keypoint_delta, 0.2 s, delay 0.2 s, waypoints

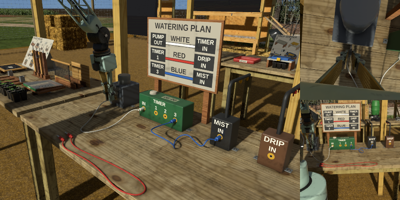R -220 468 1340, 10 99 10, 72 0 -69, 14. Base. Camera 538, 0 34 94, 100 -1 0

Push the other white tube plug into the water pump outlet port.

R504500504511500492492500510 B500500500
